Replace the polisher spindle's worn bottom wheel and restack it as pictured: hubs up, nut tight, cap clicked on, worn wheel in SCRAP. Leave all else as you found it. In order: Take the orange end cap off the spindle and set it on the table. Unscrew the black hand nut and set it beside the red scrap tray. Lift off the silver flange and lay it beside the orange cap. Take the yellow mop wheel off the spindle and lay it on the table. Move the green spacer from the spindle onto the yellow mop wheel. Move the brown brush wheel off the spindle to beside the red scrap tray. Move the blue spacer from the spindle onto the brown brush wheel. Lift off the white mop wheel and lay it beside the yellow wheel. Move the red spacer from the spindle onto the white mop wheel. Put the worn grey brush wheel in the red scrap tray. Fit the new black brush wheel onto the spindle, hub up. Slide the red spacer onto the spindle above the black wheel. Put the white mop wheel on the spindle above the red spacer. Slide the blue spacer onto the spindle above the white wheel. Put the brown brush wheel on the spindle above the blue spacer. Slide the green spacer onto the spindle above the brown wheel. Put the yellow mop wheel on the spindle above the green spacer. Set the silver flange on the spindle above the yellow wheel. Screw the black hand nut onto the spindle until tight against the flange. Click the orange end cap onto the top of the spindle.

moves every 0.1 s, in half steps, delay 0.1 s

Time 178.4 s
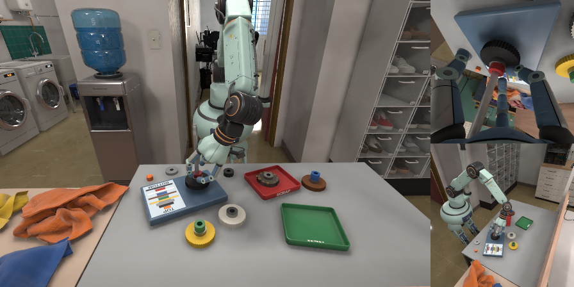C528 R487598390450586512478501402054t500427650i513508646m486508647e516484446

R513490492t500485494
R524480483t500489495
R537482473t500492496
R545490463t500494496
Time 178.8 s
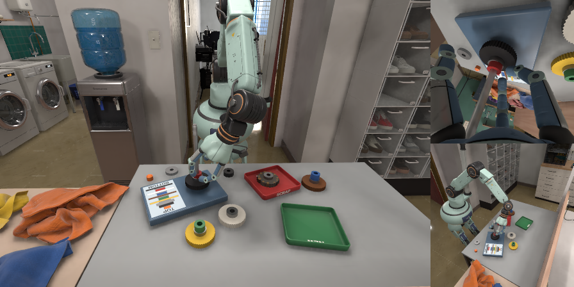C528 R490595387450586512479501402067t500407642i513508646m486508647e518484445

R547508445
R543524431
R542534423498500498500t500499500
R542534423
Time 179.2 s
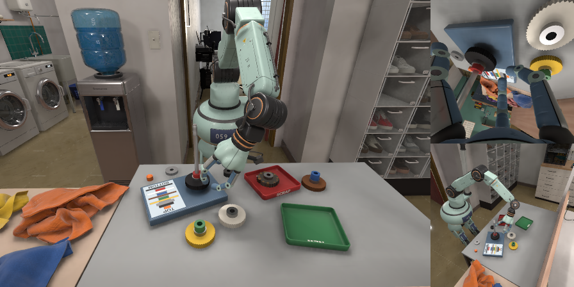C528 R499596377450586512478501402070t500402639i513508646m486508647e522492440

R540532428
R537532432t500501501
R529526446498498498500
R519516463t500502501
